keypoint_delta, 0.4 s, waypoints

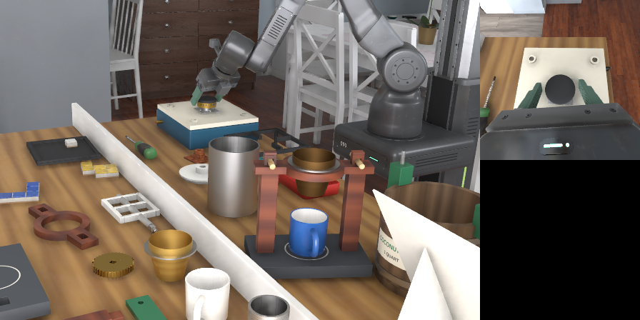R -77 517 1910, -36 77 52, 82 -1 58, 74. Base. Camera 1403, 1 34 94, 100 -4 0

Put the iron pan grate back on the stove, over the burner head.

R516456479503500503496501498 B500500500
